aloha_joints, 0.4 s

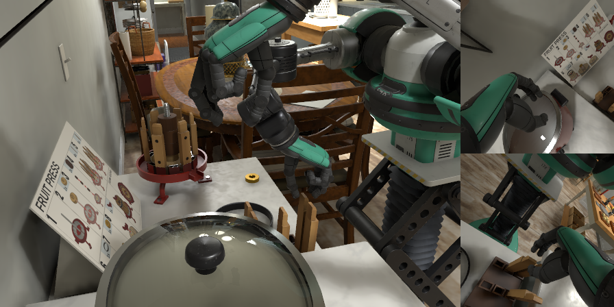R joints 92 -7 -92 63 123 -100 -107, 352 129 179, 2 0 -100, -100 0 -2, 24, tips 15 27 125, 24 66 126, 6 66 125, -10 40 66, -22 39 60. L joints 104 60 -66 87 87 -88 12, 537 312 428, -1 -1 -100, -96 27 0, 33, tips 15 -23 124, 23 -71 126, 6 -71 125, -10 -40 66, -22 -39 59. Torso joints 315. Base. Camera 649 781 591, -20 -89 -42, -97 23 -3
[1.814, 1.055, -1.145, 1.518, 1.510, -1.532, 0.202, 0.35, 0.015, -0.023, 0.124, 0.023, -0.071, 0.126, 0.006, -0.071, 0.125, -0.010, -0.040, 0.066, -0.022, -0.039, 0.059, 1.601, -0.126, -1.598, 1.097, 2.150, -1.742, -1.874, 0.25, 0.015, 0.027, 0.125, 0.024, 0.066, 0.126, 0.006, 0.066, 0.125, -0.010, 0.040, 0.066, -0.022, 0.039, 0.060, 0.315, 0.000, 0.000, 0.000]

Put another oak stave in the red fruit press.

[1.814, 1.055, -1.145, 1.519, 1.510, -1.532, 0.203, 0.35, 0.015, -0.023, 0.124, 0.023, -0.071, 0.126, 0.006, -0.071, 0.125, -0.010, -0.040, 0.065, -0.022, -0.039, 0.059, 1.565, -0.128, -1.615, 1.088, 2.121, -1.722, -1.894, 0.14, 0.015, 0.033, 0.125, 0.024, 0.059, 0.126, 0.006, 0.061, 0.125, -0.010, 0.040, 0.066, -0.021, 0.039, 0.059, 0.315, 0.000, 0.000, 0.000]
